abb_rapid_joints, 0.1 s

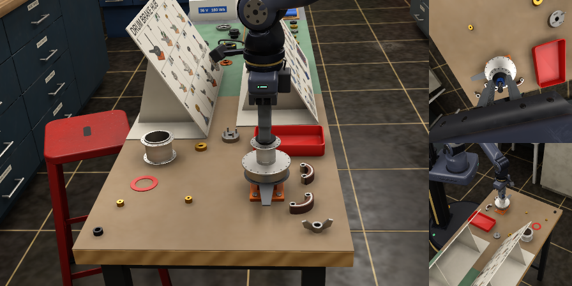R joints 36 35 85 0 59 -15, 437 -269 129, 1 -1 -100, -35 -94 0, 28. Torso joints 518. Camera 681 545 573, -16 -86 -48, -97 22 -7
MoveAbsJ [35.6,35.1,85.2,0.1,59.0,-15.2], vmax, fine, tool0;
g_MoveTo 27.7;
Set_torso [517.8];

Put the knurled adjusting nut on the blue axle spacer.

MoveAbsJ [35.5,34.4,85.0,0.1,60.0,-15.2], vmax, fine, tool0;
